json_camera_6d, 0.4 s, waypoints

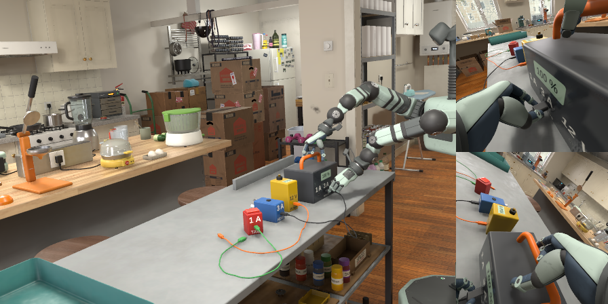R 352 28 1801, 3 100 0, -100 3 7, 44, tips 13 1 105, 12 79 105, 5 36 61, -9 34 55. L 423 156 1785, -39 71 59, 66 -24 72, 3, tips 13 -29 104, 13 -52 105, 6 -37 53, -8 -36 47. Base. Camera 573, -7 -98 -20
{"right": {"position": [0.352, 0.028, 1.801], "rotation": [-0.073, 0.000, -0.997, -0.997, 0.028, 0.073], "gripper": 0.044, "thumb": [0.013, 0.001, 0.105], "index": [0.012, 0.079, 0.105], "middle": [0.005, 0.036, 0.061], "ring": [-0.009, 0.034, 0.055]}, "left": {"position": [0.423, 0.156, 1.785], "rotation": [-0.647, -0.665, 0.373, 0.656, -0.236, 0.717], "gripper": 0.003, "thumb": [0.013, -0.029, 0.104], "index": [0.013, -0.052, 0.105], "middle": [0.006, -0.037, 0.053], "ring": [-0.008, -0.036, 0.047]}, "base": [0.000, 0.000, 0.000]}

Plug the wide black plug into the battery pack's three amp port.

{"right": {"position": [0.352, 0.025, 1.801], "rotation": [-0.070, 0.004, -0.998, -0.995, 0.065, 0.070], "gripper": 0.022, "thumb": [0.014, 0.020, 0.105], "index": [0.013, 0.061, 0.106], "middle": [0.005, 0.037, 0.061], "ring": [-0.009, 0.034, 0.054]}, "left": {"position": [0.421, 0.158, 1.784], "rotation": [-0.649, -0.663, 0.372, 0.655, -0.239, 0.717], "gripper": 0.005, "thumb": [0.013, -0.028, 0.104], "index": [0.013, -0.054, 0.105], "middle": [0.006, -0.037, 0.054], "ring": [-0.008, -0.036, 0.047]}, "base": [0.000, 0.000, 0.000]}
